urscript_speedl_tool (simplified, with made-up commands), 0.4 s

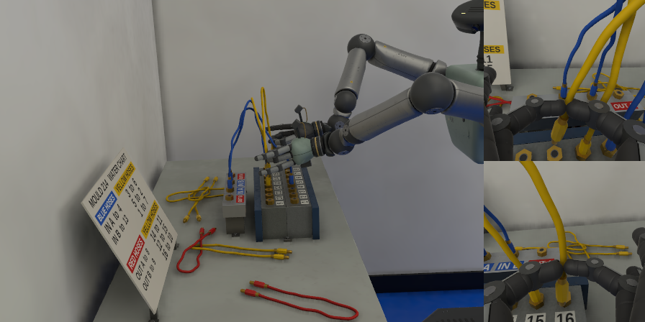R 71 522 1894, -98 20 4, 4 -1 100, 0, tips 0 -11 129, 23 77 145, 0 7 133, -23 77 145. L 44 513 1675, -96 21 18, 18 0 98, 0, tips 0 11 130, 23 -78 145, 0 -6 130, -23 -77 145. Base. Camera 726, -2 30 95, 100 5 0

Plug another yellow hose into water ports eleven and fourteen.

right: speedl(in_tool([-0.027, -0.001, 0.033, 0.00, 0.00, 0.00]), a=5)
right: rq_move(255)
right: set_thumb([0.000, 0.012, -0.011])
right: set_index([0.000, 0.000, 0.000])
right: set_middle([0.000, -0.015, -0.020])
right: set_ring([0.000, 0.000, 0.000])
left: speedl(in_tool([-0.029, 0.000, 0.033, 0.00, 0.00, 0.00]), a=5)
left: rq_move(255)
left: set_thumb([0.000, 0.018, 0.017])
left: set_index([0.000, 0.002, 0.002])
left: set_middle([0.000, -0.025, 0.027])
left: set_ring([0.000, 0.004, 0.002])
set_base([0.000, 0.000, 0.000])
